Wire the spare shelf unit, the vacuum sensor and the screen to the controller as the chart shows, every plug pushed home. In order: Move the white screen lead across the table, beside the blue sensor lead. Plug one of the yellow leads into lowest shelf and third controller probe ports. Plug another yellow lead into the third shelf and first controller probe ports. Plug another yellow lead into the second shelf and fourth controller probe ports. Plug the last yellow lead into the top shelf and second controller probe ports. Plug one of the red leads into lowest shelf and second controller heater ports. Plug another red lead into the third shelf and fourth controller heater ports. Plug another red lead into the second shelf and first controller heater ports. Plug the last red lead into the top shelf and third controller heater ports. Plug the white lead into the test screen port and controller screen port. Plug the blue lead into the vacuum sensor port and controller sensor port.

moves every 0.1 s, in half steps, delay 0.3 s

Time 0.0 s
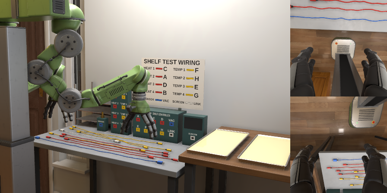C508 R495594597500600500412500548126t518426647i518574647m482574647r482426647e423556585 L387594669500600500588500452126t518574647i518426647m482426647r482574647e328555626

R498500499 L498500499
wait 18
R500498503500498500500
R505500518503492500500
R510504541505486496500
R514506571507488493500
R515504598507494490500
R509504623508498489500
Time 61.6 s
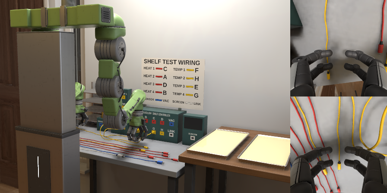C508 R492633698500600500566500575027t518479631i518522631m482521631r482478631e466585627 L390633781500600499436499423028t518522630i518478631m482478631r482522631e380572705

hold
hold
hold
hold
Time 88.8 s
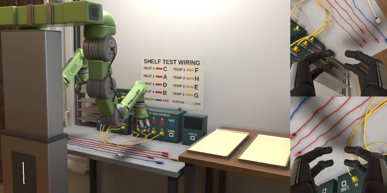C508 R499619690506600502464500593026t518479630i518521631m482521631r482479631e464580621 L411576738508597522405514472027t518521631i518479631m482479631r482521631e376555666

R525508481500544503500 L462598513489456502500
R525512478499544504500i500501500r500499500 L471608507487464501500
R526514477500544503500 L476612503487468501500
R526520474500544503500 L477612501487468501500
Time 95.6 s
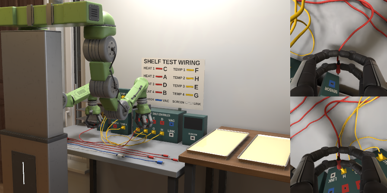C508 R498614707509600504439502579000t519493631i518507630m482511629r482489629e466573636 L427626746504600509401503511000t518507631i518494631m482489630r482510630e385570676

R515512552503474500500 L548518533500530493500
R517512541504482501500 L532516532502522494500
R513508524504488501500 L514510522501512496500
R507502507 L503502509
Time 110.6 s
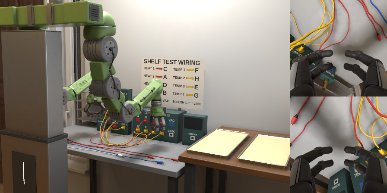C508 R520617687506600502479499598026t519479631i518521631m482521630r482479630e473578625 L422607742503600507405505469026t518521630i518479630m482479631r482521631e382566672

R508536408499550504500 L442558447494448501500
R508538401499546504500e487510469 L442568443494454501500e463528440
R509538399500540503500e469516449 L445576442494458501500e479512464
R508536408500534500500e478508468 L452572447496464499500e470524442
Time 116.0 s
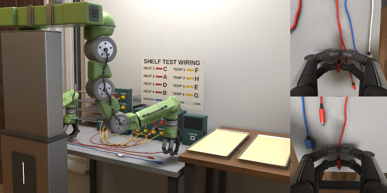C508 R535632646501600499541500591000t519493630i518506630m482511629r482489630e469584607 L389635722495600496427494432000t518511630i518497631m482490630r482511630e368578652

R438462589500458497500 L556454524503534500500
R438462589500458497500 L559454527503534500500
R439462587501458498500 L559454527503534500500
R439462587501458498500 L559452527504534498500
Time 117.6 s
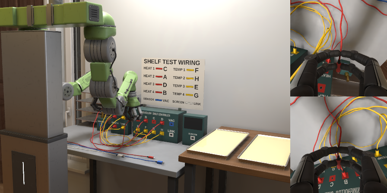C508 R482607719507600507428501569000t519493630i518506631m482511629r482489630e462569643 L437597746501600509403499526000t518511630i518497631m482490630r482511630e392557680

R517534539504484501500 L523510526503514500500
R518528530506488499500 L518510520503510500500
R513518519 L509506511501506498500
R507508507503498500500 L504502505
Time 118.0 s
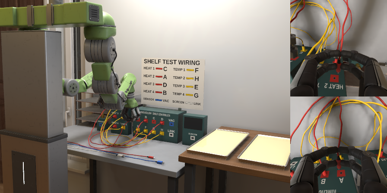C508 R482613731506599508417500555000t519493630i518506631m482511629r482489630e463565651 L445597753504599510408500540000t518511630i518497631m482490630r482511630e397554686

R503502500 L500500500
R502500497 L498500499501500498500
hold
hold
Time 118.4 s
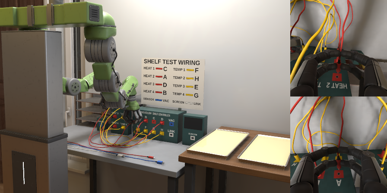C508 R483615734506599510415500552000t519493630i518506631m482511629r482489630e464564653 L446599755505599510409500542000t518511630i518497631m482490630r482511630e398554688

hold
R509496509 L506498509502502501500
R516494516t500510494i500485490m500486492r500514492 L512496518502504501500t500490495i500516489m500516491r500484491
R516494519 L513496519500504500500t500490494i500516488
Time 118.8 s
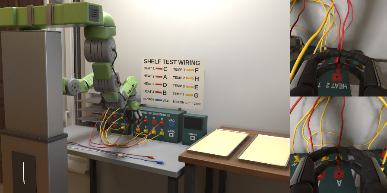C508 R484616734506599510415500552000t519493630i518506631m482511629r482489630e464564653 L446599755505599511409500542000t518511630i518497631m482490630r482511630e398554688

R509496511i500484490r500515492 L508496513
R506494509 L504494508t500490494i500517488r500483490
R506492509 L504490508
R508492510t500510493i500484489 L506492512
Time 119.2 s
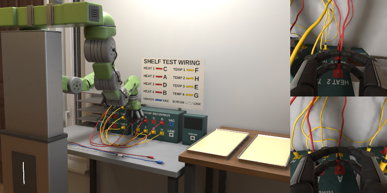C508 R486615737506599510415500552000t519493630i518506631m482511629r482489630e465562655 L448598759505599510410500544000t518511630i518497631m482490630r482511630e400552691

R510494514m500485491r500515491 L509494516
R512494518 L511494520
R513494519 L512494521
R512494518 L510496517
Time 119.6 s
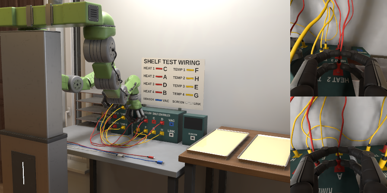C508 R487614739506599510415500552000t519493630i518506631m482511630r482490630e466559658 L449598760505599510410500544000t518511630i518497631m482490631r482511630e401550693

L507494515m500516490
L507496515
hold
hold
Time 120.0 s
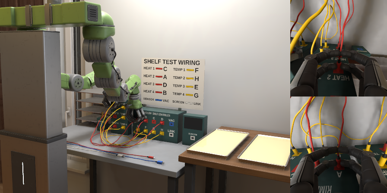C508 R487614740506599510415500553000t519493630i518506631m482511630r482490630e467557660 L450597761505599510410500544000t518511630i518497631m482490631r482511631e402549694

R505498506m500485491 L503498507
R502498501500500500500t500505496i500491493m500490494r500510494 L500498500t500494496i500509492m500511493r500489494
R500498497t500495499i500503498m500500498r500499498 L500498497t500502499i500495497m500500497r500499498
R497496493t500489500i500512499m500507500r500492500 L497496493t500507500i500485499m500492499r500507500
R492484477t500488501i500513501m500508501r500491501 L488482479t500509501i500484500m500491500r500508500
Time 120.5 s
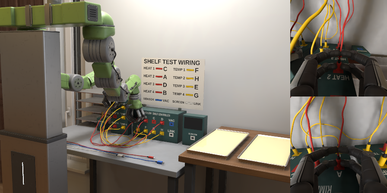C508 R487614740506599510415500553000t519493630i518506631m482511630r482490630e467558659 L450597761506599511410500544000t518511630i518497631m482490631r482511630e402550693

R485472458t500491501i500512501m500508501 L473470462500498500500m500491501r500508501
R486466439500510500500t500497500i500505501m500504501r500497501 L454464451498486499500i500495501m500496501r500504501
R493470427499524502500m500501500 L439468448498474496500i500499500r500501500
R507486424496538502500r500499500e499518477 L430480454498460496500i500499500e457512460
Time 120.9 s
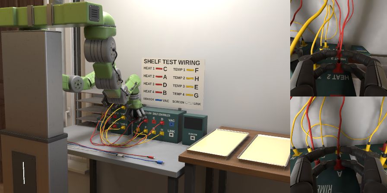C508 R487613739506599510415500553015t519484630i518515630m482516630r482484630e466560657 L449596760505599511410500544015t518517630i518486630m482485630r482516630e401551692

R520502426495546504500t500499500i500501500m500501500 L429492462496450495500t500501500i500498500m500499500r500501500
R528510429496552502500 L428498470497446493500
R529512430495554504500r500499500 L427500471499446494500t500501500
R529508430495554504500 L426500470499444494500m500499500r500501500
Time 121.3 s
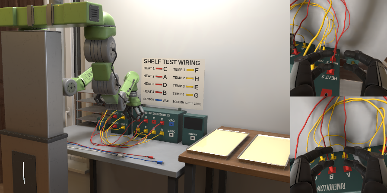C508 R486608725506599509423499564023t519480630i518520631m482520631r482481631e465567648 L438590750507599512404503529023t518520631i518481631m482480631r482520631e393554683

R530508428498552503500m500501500r500499500 L424504469499444494500t500501500i500499500m500499500r500501500
R529508427498552503500 L419514466499444494500m500499500r500501500
R529508427498552503500t500499500i500501500r500499500 L415524468498444496500
R527512426498552503500 L412542468496446499500
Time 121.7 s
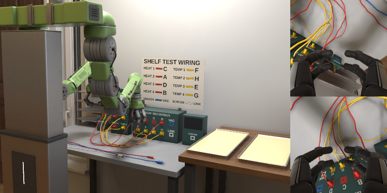C508 R492610711506600504452500588025t519479630i518521631m482520631r482480631e466572639 L423590745507599514401508491026t518521631i518479631m482479631r482521631e383559675

R525520422498552503500m500501500 L411556470494450501500
R521526417498552503500 L416572471492458501500
R515534408499550504500 L422580472492464501500
R506542404499544504500 L425584472491468503500
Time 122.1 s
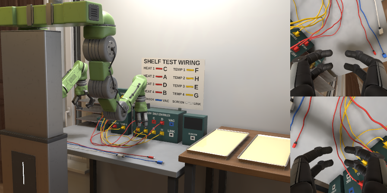C508 R498613694505600501492499600027t519479630i518521631m482521631r482479631e466577626 L404596737504599515414511450027t518521631i518478631m482479631r482521631e373568662

R499548404499540504500 L425584472489468502500
R489552407499534502500 L425584475490468500500
R485554409499530502500 L427582476490470500500
R484550418499526502500 L433574478493472500500
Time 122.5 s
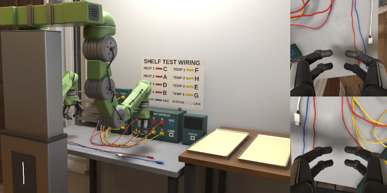C508 R501619678502600500522499597027t519479630i518521631m482522631r482479631e463581615 L390611733501599510427507432027t518521631i518478631m482479631r482521631e369573656

R486544432500520500500 L442562482493476500500
R491528457500512500500 L462540488496484499500
R496514478500506500500 L482520495
R500504490 L495506497
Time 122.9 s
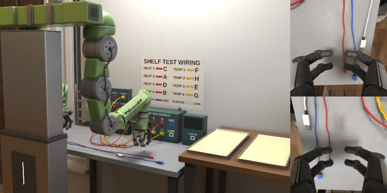C508 R499629660500600500544500590027t519479630i518521631m482522631r482479631e454585600 L375628727500600503444502417027t518521631i518478631m482479631r482521631e367578650

L500502497
hold
hold
hold
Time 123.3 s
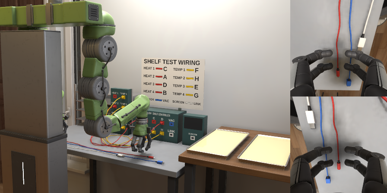C508 R498634654500600500549500587027t519479630i518521631m482522631r482479631e450586595 L370634726500600500450501413027t518521631i518478631m482479631r482521631e366580649

R522510486i500499500m500499500r500501500 L471506517499496502500t500499500i500501500m500501500r500499500
R540522474t500503499i500495498m500495498r500505498 L447516531499494502500t500496499i500505498m500505498r500495498
R539528476t500502500i500498500m500498500r500502500 L443524533500494500500t500497500i500502500m500502500r500498500
R523528484t500502500i500497499m500497499r500503499 L457528524500496500500t500498499i500504498m500504498r500496498
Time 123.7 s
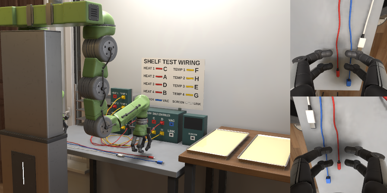C508 R499634653500600500549500587027t519478630i518521631m482522631r482479631e451586595 L368634727500600500451500413027t518521631i518478631m482479631r482521631e366580650

R510522492498498499500t500505498i500493497m500493497r500507497 L476526513t500495498i500508497m500508497r500492497
R503518495t500499500i500499500m500499500r500501500 L491520503t500501500i500501500m500501500r500499500
R500510497t500503499i500495498m500495498r500505498 L498510499t500498500i500505499m500505499r500495499
Rt500499502i500503502m500503502r500497502 Lt500502501i500496502m500496502r500504502
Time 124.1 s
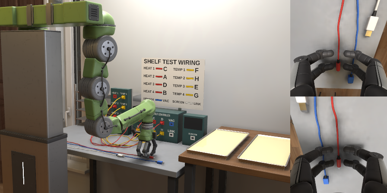C508 R505640650500600500549500587019t519482630i518517629m482517629r482483629e451586596 L359640732500600499453499411018t518517629i518484629m482484629r482516629e365580656

Lt500501501
Rt500501501i500500502m500500502r500500502 Lt500498501i500501502m500501502r500499502
Rt500505501i500496501m500496501r500504501 Lt500495501i500504501m500504501r500496501
Lt500494500
